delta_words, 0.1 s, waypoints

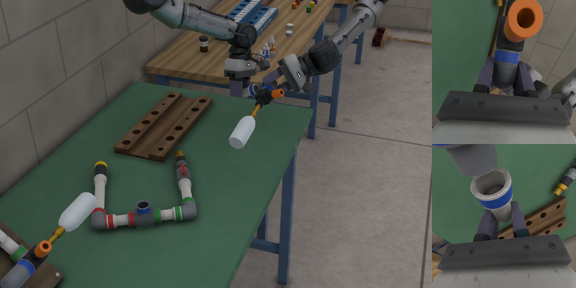R 53 755 1486, -5 95 -30, -60 -27 -76, 25. L 143 706 1424, -87 49 -6, -50 -87 4, 34. Base. Camera 1730, -1 53 84, 100 3 0

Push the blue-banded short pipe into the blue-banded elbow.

R right 6 up 3 away 1 tipaway 0 close 24 L left 1 tipaway 0 close 34 B500500500
